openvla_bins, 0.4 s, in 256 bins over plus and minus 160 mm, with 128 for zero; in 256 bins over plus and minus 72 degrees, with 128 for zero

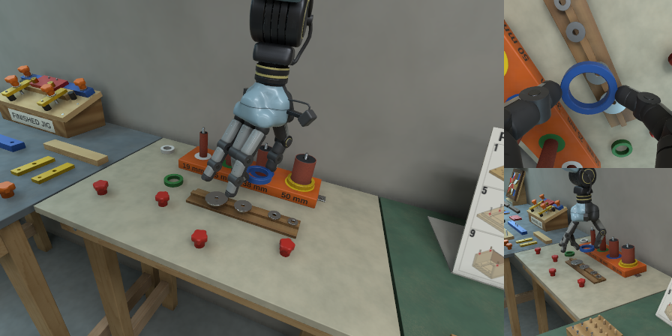R 14 -1 535, -11 87 48, -74 25 -62, 56, tips 0 -40 176, 30 95 176, 0 39 178, -30 107 171. Camera 384, 12 -86 -49

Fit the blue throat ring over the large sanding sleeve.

143 72 176 128 127 128 69 128 128 128 128 128 128 128 128 128 128 128 128
